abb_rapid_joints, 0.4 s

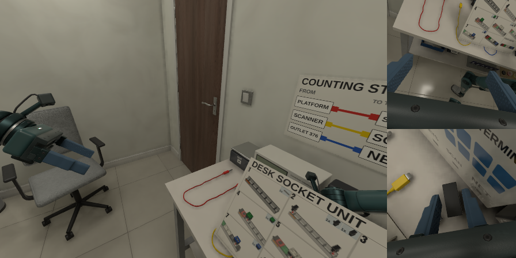R joints -66 115 25 101 -141 23 78, 512 -427 47, 61 -3 -79, -4 -100 1, 32. L joints 59 58 -27 102 -68 90 -17, 455 225 342, 15 -74 -66, -88 -40 24, 110. Torso joints 402. Base. Camera 121 -8 564, 91 -8 -41, -9 -100 0
T_ROB_R: MoveAbsJ [-65.5,114.8,25.1,100.8,-141.4,22.8,77.8], vmax, fine, tool0;
T_ROB_R: g_MoveTo 32.0;
T_ROB_L: MoveAbsJ [58.6,57.7,-27.1,102.0,-68.0,89.6,-16.9], vmax, fine, tool0;
T_ROB_L: g_MoveTo 110.0;
Set_torso [401.6];
Set_base [0.0,0.0,0.0];

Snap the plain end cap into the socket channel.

T_ROB_R: MoveAbsJ [-65.5,114.9,25.0,100.7,-141.5,22.5,77.8], vmax, fine, tool0;
T_ROB_R: g_MoveTo 26.0;
Set_base [0.1,0.0,0.0];
